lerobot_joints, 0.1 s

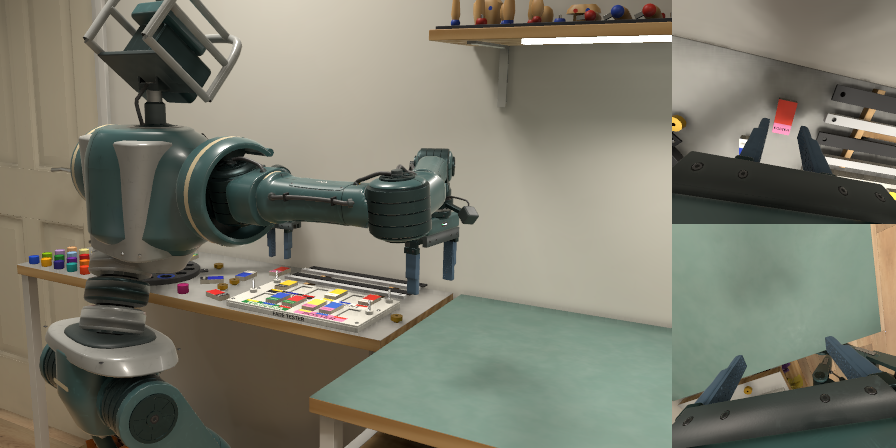R joints 105 84 -99 118 -86 94 -64, 361 -383 163, 1 0 -100, -99 -14 0, 110. L joints 76 45 -80 74 81 -87 44, 551 306 58, 0 0 -100, 27 -96 0, 40. Torso joints 360. Base. Camera -618 -1192 514, 66 72 -19, 74 -68 1
{"right_j1.pos": 104.6, "right_j2.pos": 83.7, "right_j3.pos": -98.6, "right_j4.pos": 118.2, "right_j5.pos": -86.2, "right_j6.pos": 94.4, "right_j7.pos": -63.7, "right_grip.pos": 100, "left_j1.pos": 76.2, "left_j2.pos": 44.5, "left_j3.pos": -80.0, "left_j4.pos": 73.8, "left_j5.pos": 80.7, "left_j6.pos": -87.3, "left_j7.pos": 44.5, "left_grip.pos": 36, "t1.pos": 360.2, "forward.pos": 0.0, "left.pos": 0.0, "turn_left.pos": 0.0}

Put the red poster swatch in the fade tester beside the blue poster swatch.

{"right_j1.pos": 104.6, "right_j2.pos": 83.7, "right_j3.pos": -98.6, "right_j4.pos": 118.2, "right_j5.pos": -86.2, "right_j6.pos": 94.4, "right_j7.pos": -63.7, "right_grip.pos": 100, "left_j1.pos": 75.8, "left_j2.pos": 44.3, "left_j3.pos": -80.2, "left_j4.pos": 73.5, "left_j5.pos": 80.3, "left_j6.pos": -86.9, "left_j7.pos": 44.8, "left_grip.pos": 36, "t1.pos": 360.1, "forward.pos": -0.1, "left.pos": 0.1, "turn_left.pos": 0.0}
